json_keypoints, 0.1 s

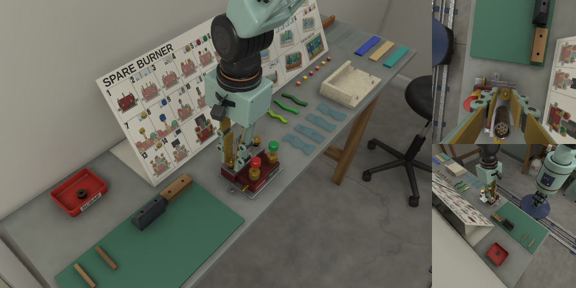R 770 -173 83, 1 0 -100, 100 0 1, 29. Camera 408 293 753, 46 -51 -73, -74 -67 0
{"arm": {"points": [769.1, -172.9, 202.5, 745.6, -173.2, 82.3, 794.8, -173.1, 82.7]}}

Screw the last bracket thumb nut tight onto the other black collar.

{"arm": {"points": [771.5, -170.8, 204.8, 747.2, -171.7, 84.8, 796.1, -170.0, 84.8]}}
